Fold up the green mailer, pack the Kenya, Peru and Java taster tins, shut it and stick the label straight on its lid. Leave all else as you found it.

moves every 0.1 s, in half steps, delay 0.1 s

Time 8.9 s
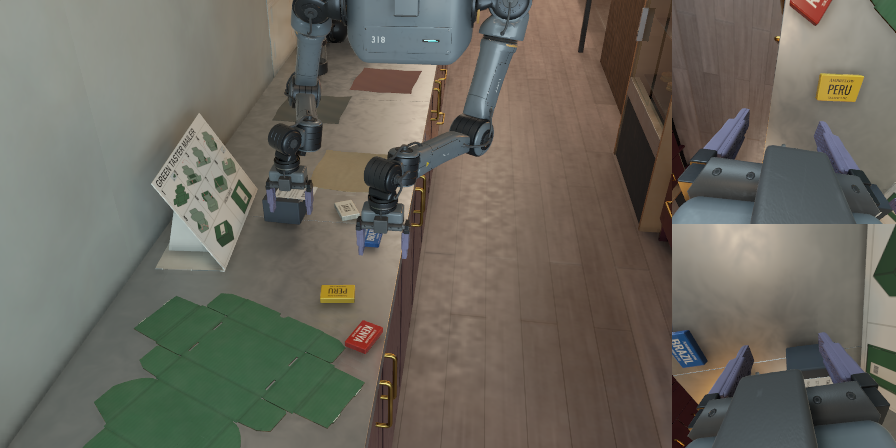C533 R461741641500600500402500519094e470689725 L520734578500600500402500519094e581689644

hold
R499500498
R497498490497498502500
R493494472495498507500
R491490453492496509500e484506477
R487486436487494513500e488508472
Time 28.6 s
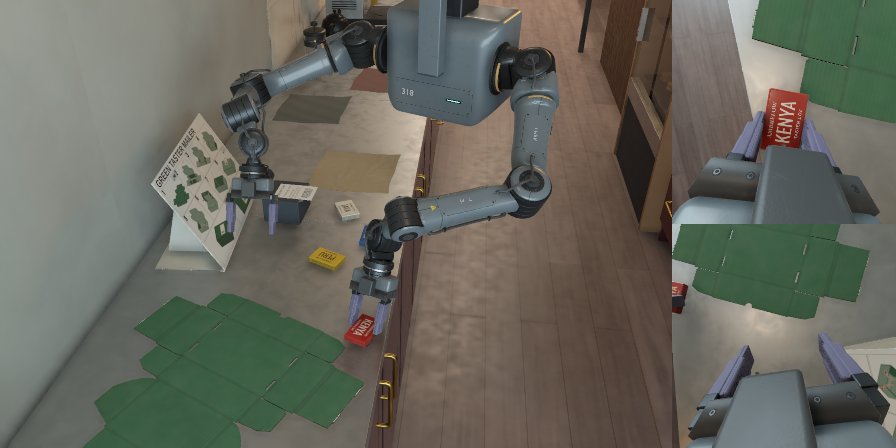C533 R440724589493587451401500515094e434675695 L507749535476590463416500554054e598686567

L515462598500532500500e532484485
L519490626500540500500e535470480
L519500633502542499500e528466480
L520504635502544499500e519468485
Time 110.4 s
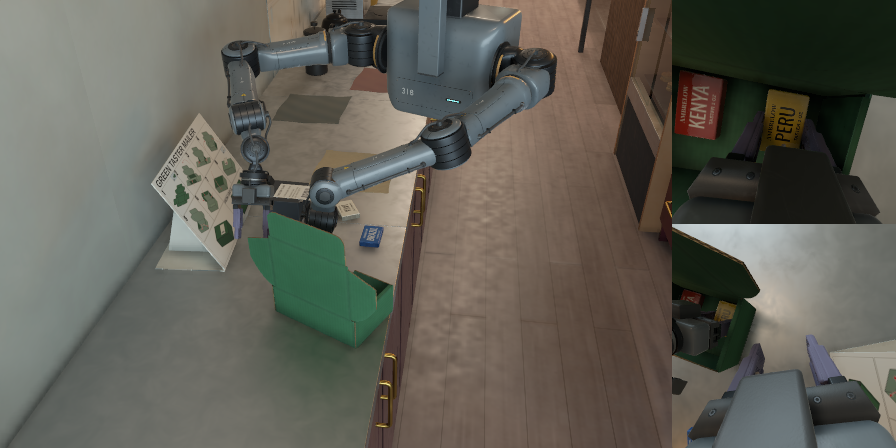C533 R440728589493586450401500514061e430652695 L473759561480594472418500557054e555666584

hold
hold
hold
hold
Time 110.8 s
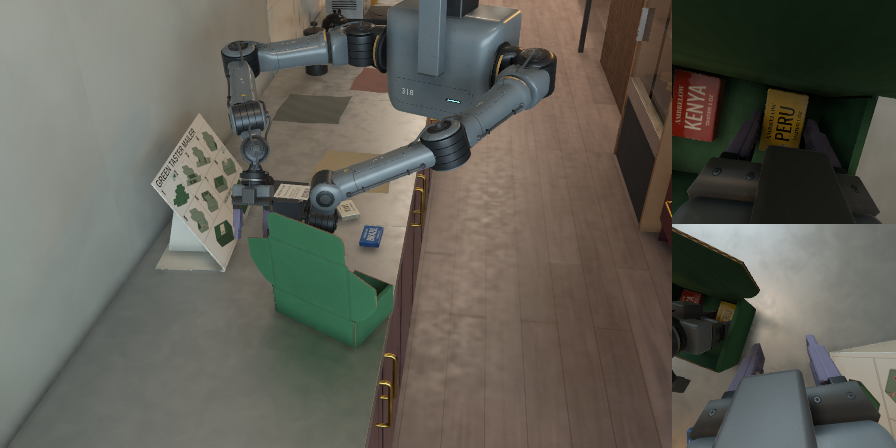C533 R440728589493586450401500514061e430652695 L473759562480594472418500557061e555666584

hold
L500448500
L501398502500502500500
L502384506500506500500e518432471
L506402523499514498515e515436478
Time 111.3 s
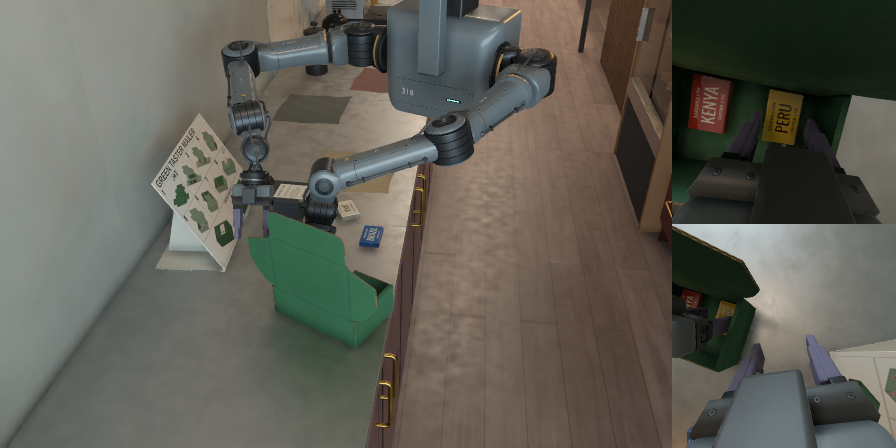C533 R440728589493586450401500514061e430652695 L473748562480594472418500557061e557660581

L512444554499532496500
L517482579501548494500
L521500588502556496500
L521502588500556497500
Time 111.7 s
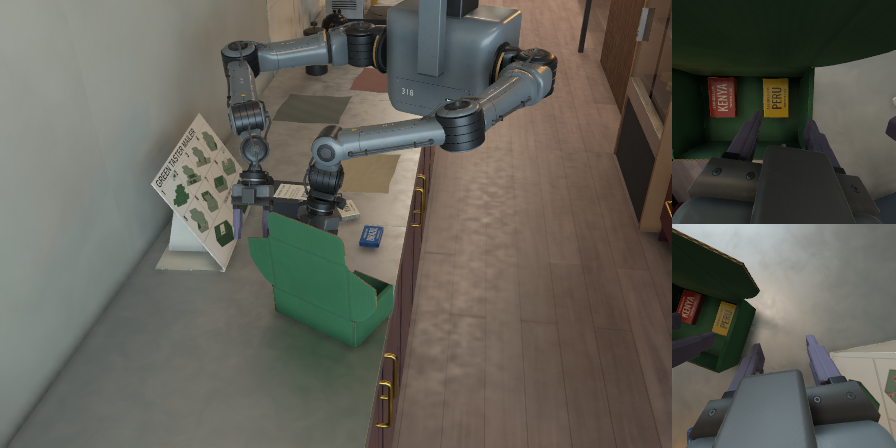C533 R440728589493586450401500514061e430652695 L476734573476594477434502575061e562651575

L523502589499556496500e514490489
L521502591499556496500e505486493
L521502591501556494500
L523502589502556496500
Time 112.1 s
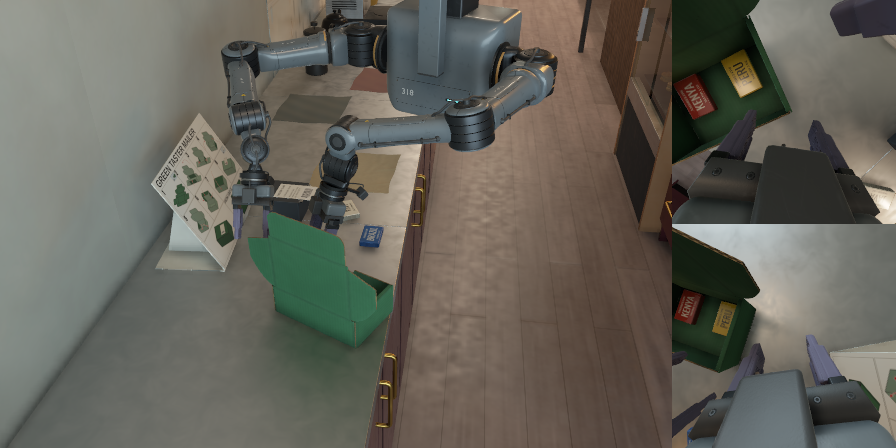C533 R440728589493586450401500514061e430652695 L482735595471595489477504597076e566648572

L523500589500556497500
L523500589499556496500
L524500591501556494500e481486515
L524502591501556494500
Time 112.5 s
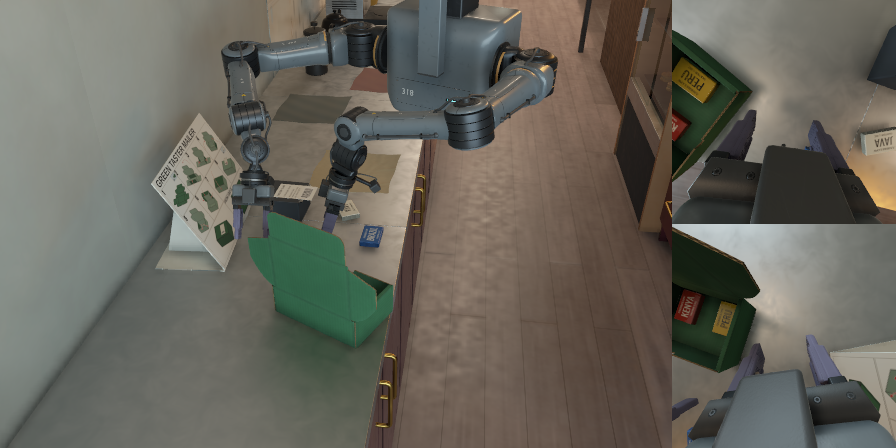C533 R440728589493586450401500514061e430653695 L487735615472596502521504598076e564647574

L527502588499556496500
L524500591500556497500
L524502588502556496500
L524502588501556494500
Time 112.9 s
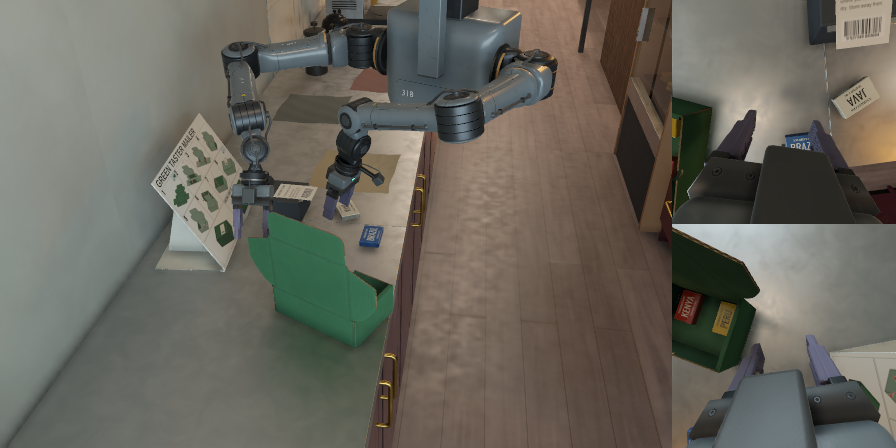C533 R440728589493586450401500514061e430653695 L493735635478597513560504580076e558646579

L527500588499554496500e463488537
L527502588499554496500e462486538
L527512586499556496500e459494545
L524528581500552497500
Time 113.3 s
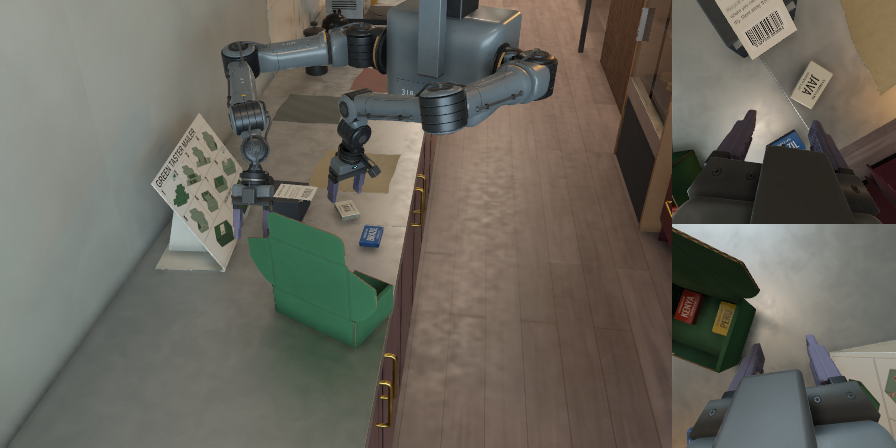C533 R440728589493586450401500514061e430652695 L498735653486597519585502552076e552644585

L516564552500532497500
L506588521502512499500
L502568503500504500500
L502532499e500528503
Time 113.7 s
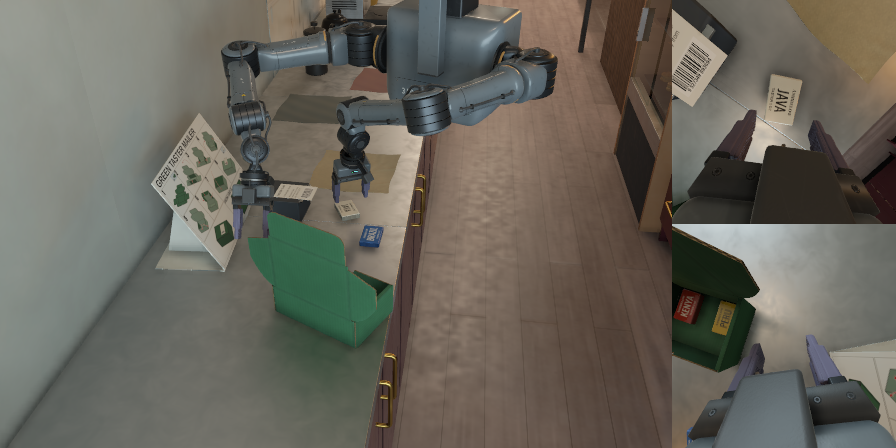C533 R440728589493586450401500514061e430652695 L502750664494597522596500528076e545653594

Le503518498
hold
hold
L500500500
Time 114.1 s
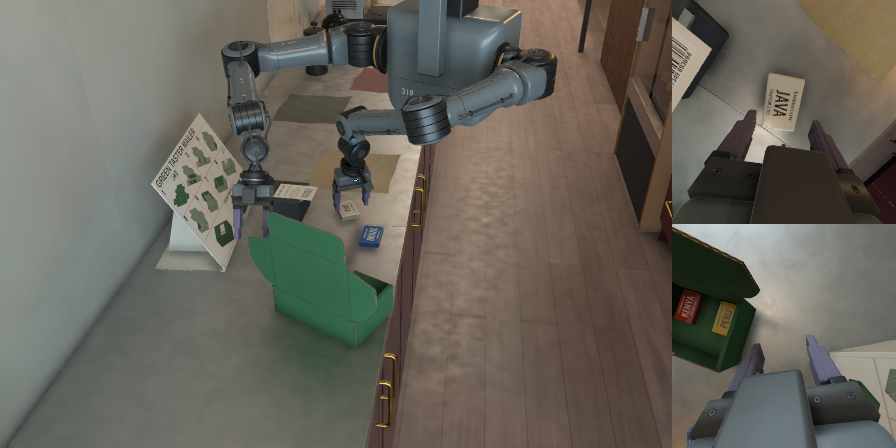C533 R440728589493586450401500514061e430652695 L502752664494598521596500527076e545655594

L500504500
L497516500
L494528499e501528504
L492534499e504548505
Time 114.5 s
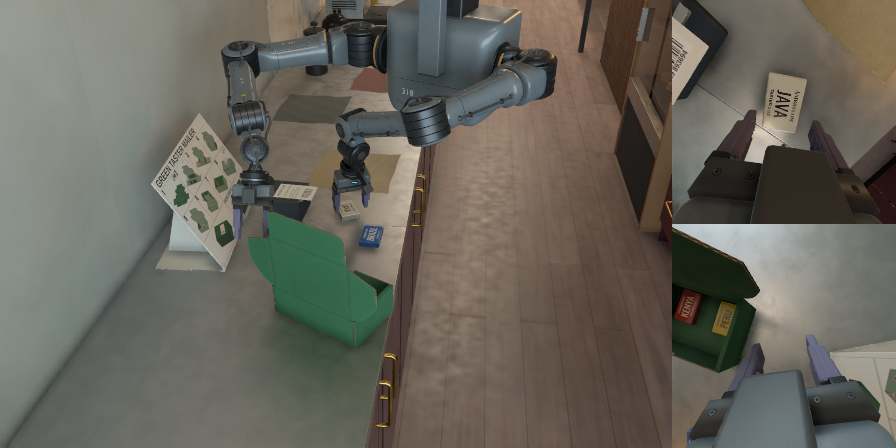C533 R440728589493586450401500514061e430652695 L501756664494597521596500528076e545658595

L493534498500500500472e507548502
L496520498e504528502
L497506500
hold
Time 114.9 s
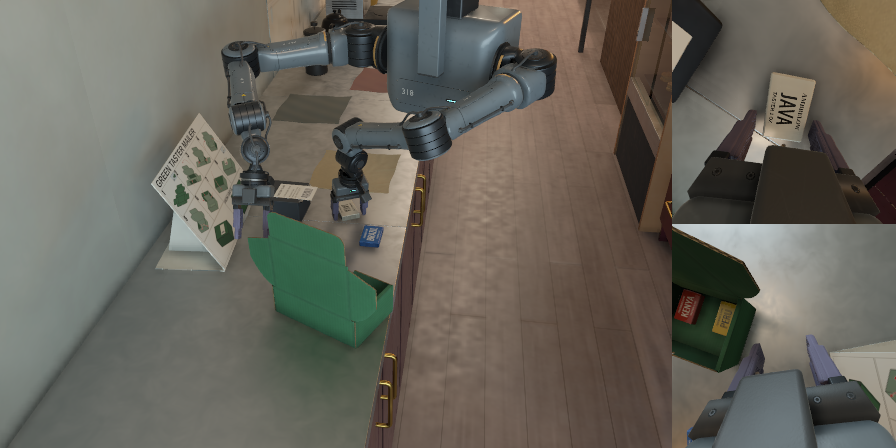C533 R440728589493586450401500514061e430652695 L500760664494597521596500528076e546665595

hold
hold
hold
hold
L500492500
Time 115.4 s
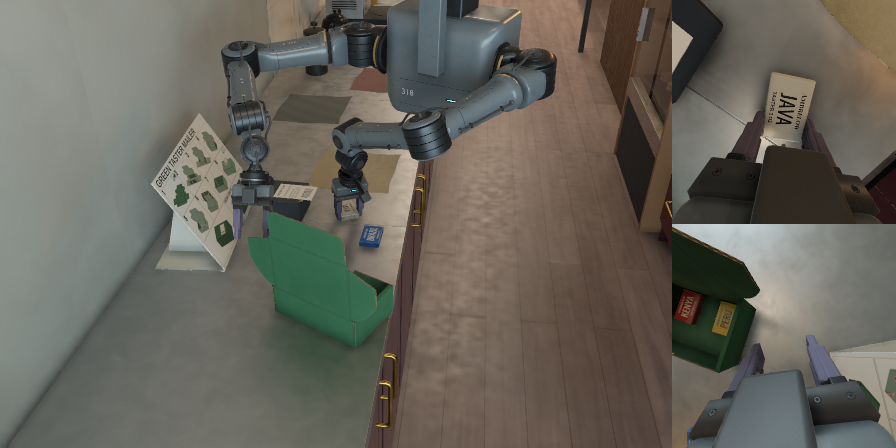C533 R440728589493586450401500514061e430652695 L500760664494597521596500528054e546665595

L500452500500500500490
L500410497
L499392493500498500500
L499398486500490500500
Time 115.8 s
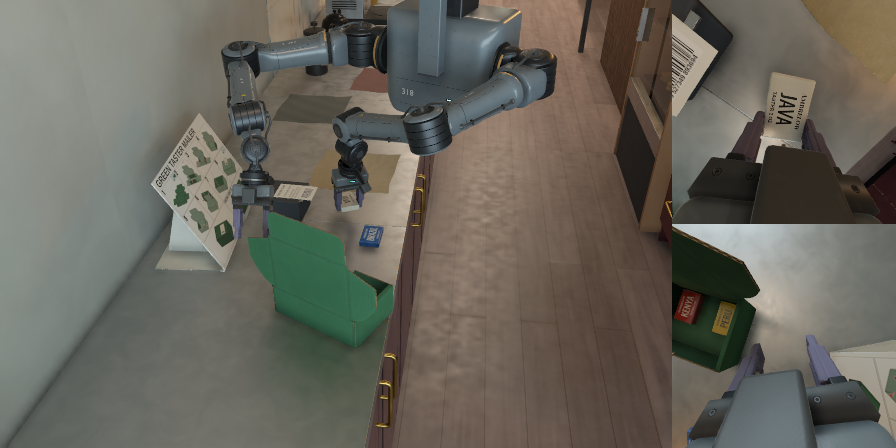C533 R440728589493586450401500514061e430652695 L500747664493597521596500528054e547656592

L496432460500472500500
L495468430502452499500e537484453
L493490414502444499500
L493500414500442500500
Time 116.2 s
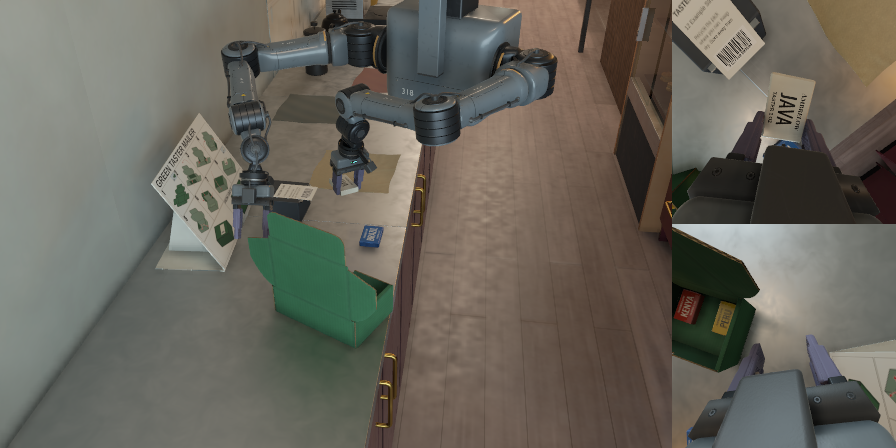C533 R440728589493586450401500514061e430652695 L499734655489597520588500547054e552652585

L494502415500442500500
L493502414500444500500
L493502411500444500500
L494502413498442501500
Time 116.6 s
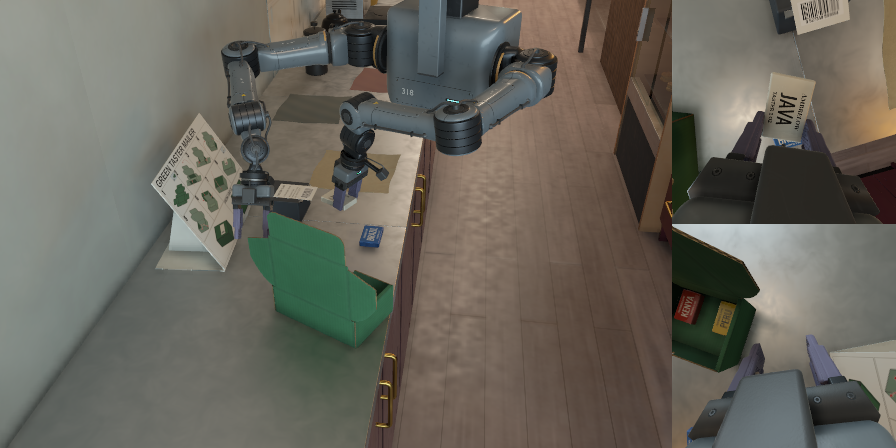C533 R440728589493586450401500514061e430652695 L497734633481597513555500584054e563654574

L495502414498442501500e534496475
L495502414500444500500e523470481
L494502413500444500500e520474484
Re500496500 L496500411500442500500e522494485
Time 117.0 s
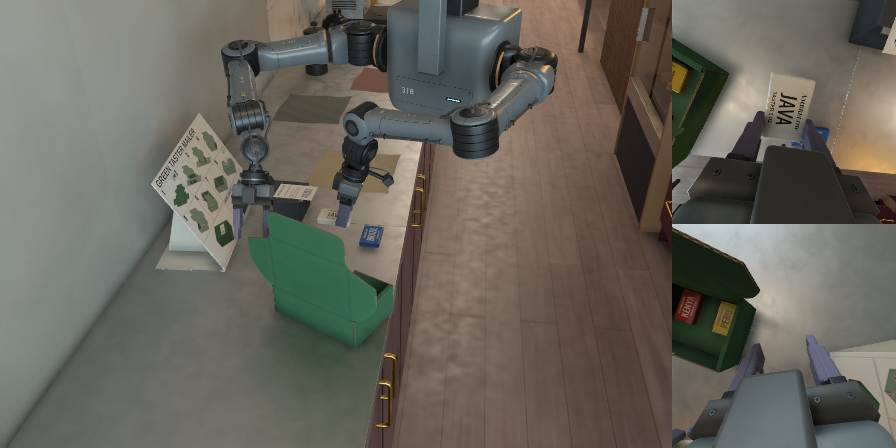C533 R440728589493586450401500514061e430653695 L496735613478597503513500599054e570650569

L495498414500442500500e517498489
L494502413500442500500
L498504414498444501500
L498500414498444501500
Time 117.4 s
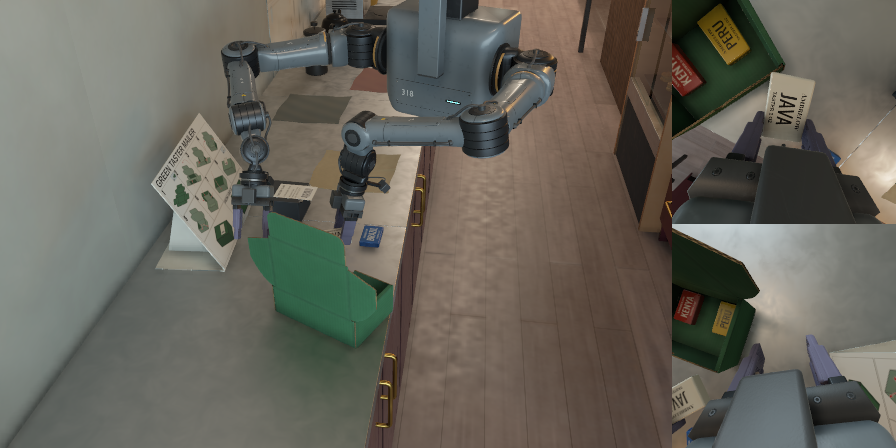C533 R440728589493586450401500514061e430652695 L495735596478598494474500596054e573651568

L497502413500444500500
L497500413500444500500
L498500417500446500500
L498500427498452501500
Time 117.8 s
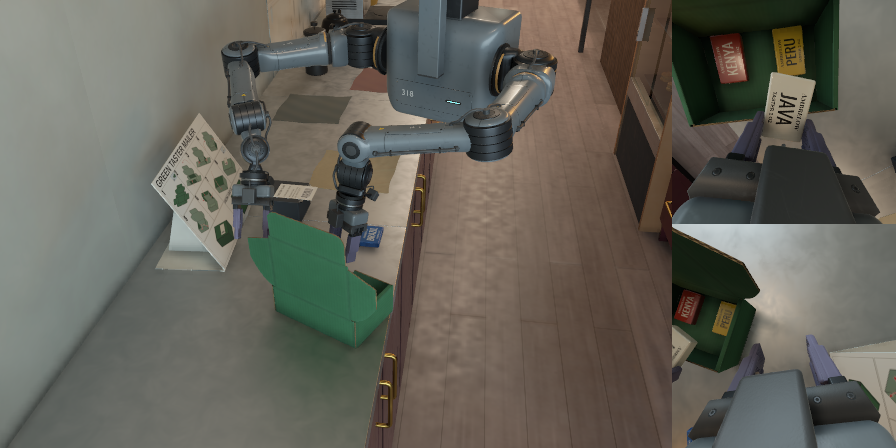C533 R440728589493586450401500514061e430652695 L494735577483597486435500576054e574652567

L499500454497468500500
L499500480499486498500
L499502496500496500500
Le500494500
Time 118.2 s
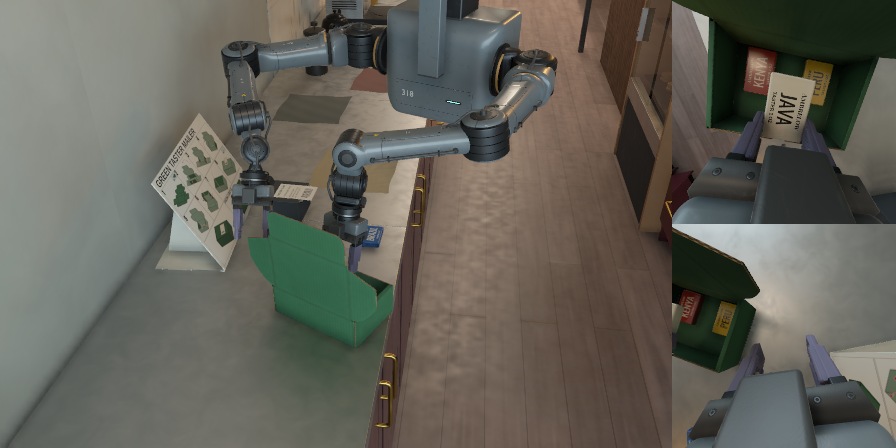C533 R440728589493586450401500514061e430652695 L494735566487597481418500557054e573653568

R500500500 L500500500
hold
L500506500
L500538500
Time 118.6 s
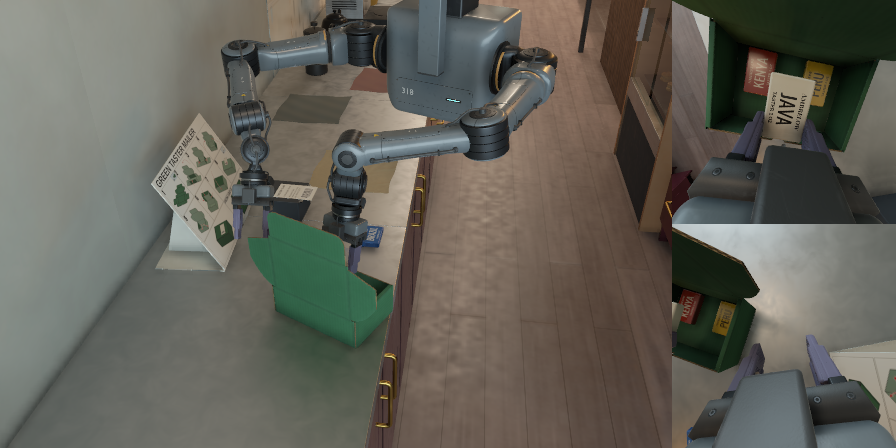C533 R440728589493587450401500514061e430652694 L494736566487597482418500557054e573652568

L499572498500502500500
L500588500
L499584498498502501500
L499564498
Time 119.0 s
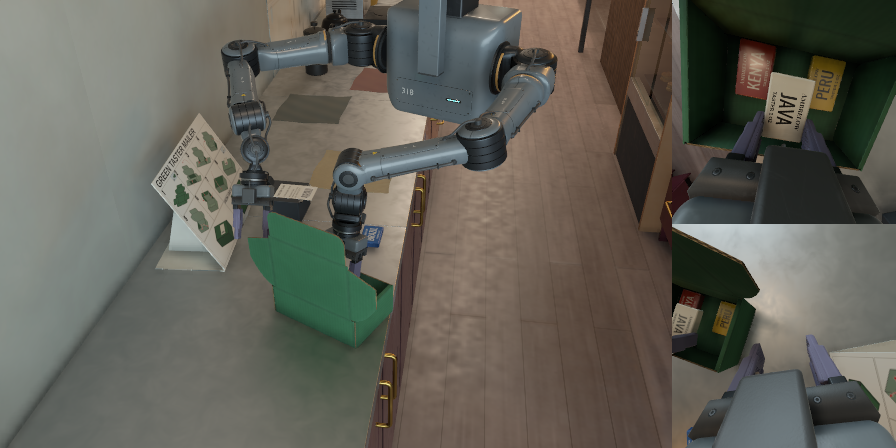C533 R440728589493586450401500514061e430652694 L494752566487597482418500558054e571662570

L498540501500502500510e495516507
L500518500500502500507
hold
hold
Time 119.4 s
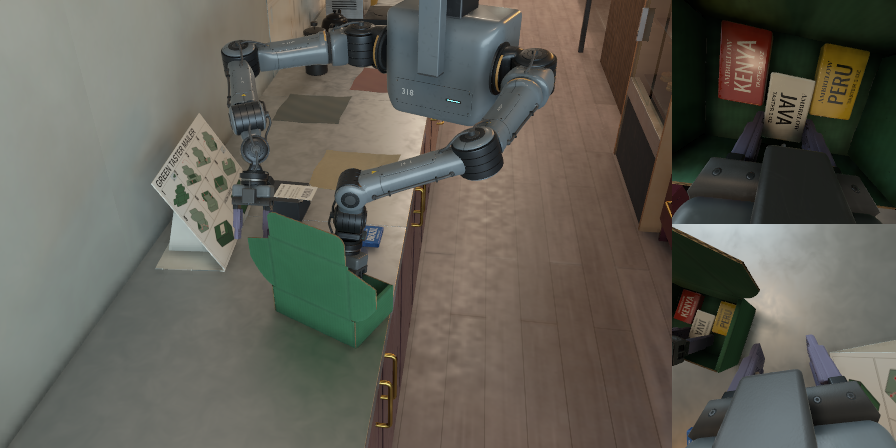C533 R440728589493586450401500514061e430652694 L494759566487597482419500559054e571665571

hold
hold
hold
hold
R502482499503486498479 L500450500
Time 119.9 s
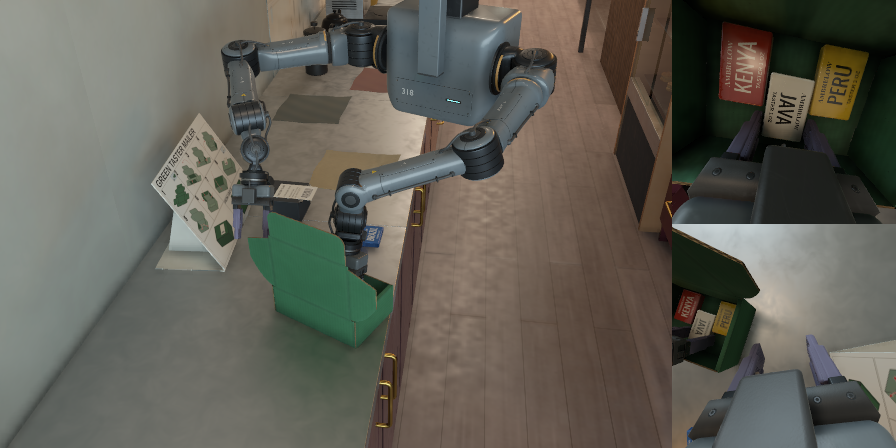C533 R440728589493586450401500514061e430652695 L494759566487597481419500559061e571665571

R503464500505474496500 L500398500
R502456499507470497500 L503380490501504502500e519434479
R504460499507468497500 L516390482501512502479e534436475
R504460499506468495500 L539412459501530504500e571446461
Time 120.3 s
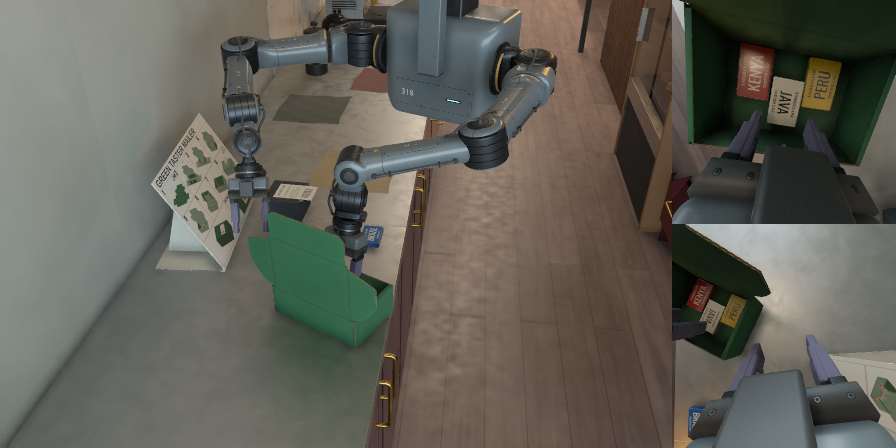C533 R440721589504589454400502496056e430647694 L494739565485597482421499561061e576652566

R503460500506470495500 L558436438502548509500
R506462498506468495500 L568446428503556510500
R505464493506468498500 L567446426503556510500
R501466492504468499500 L567448426503556510500
